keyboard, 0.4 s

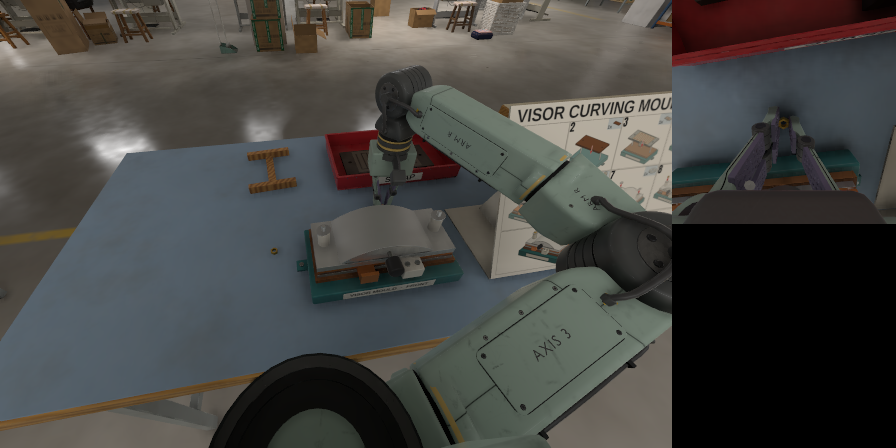R 109 412 441, 0 100 0, 100 0 2, 12. Base. Head -10 48. Camera 1285, 0 74 67, 100 0 0

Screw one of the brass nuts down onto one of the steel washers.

> d9 r73 s13 x11
